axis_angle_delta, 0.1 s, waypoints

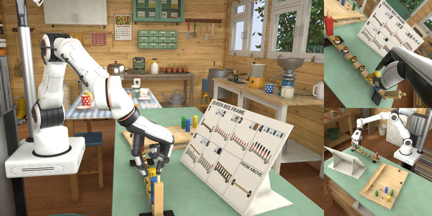R 477 -470 107, 0 -1 -100, 95 31 0, 11, tips 21 43 176, 22 86 178, 9 64 89, -15 61 79, -31 60 72. Base. Camera 386 -1229 486, 15 96 -23, 99 -15 1

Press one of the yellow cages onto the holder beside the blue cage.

position: 0.0 0.0 0.2; rotation: 0.53 0.83 0.19 0.7; gripper: 1.4; thumb: 0.0 -0.3 0.0; index: -0.1 0.3 0.0; middle: 0.0 0.0 0.0; ring: 0.0 0.0 0.0; little: 0.1 -0.1 0.1
base: 0.1 0.1 0.1
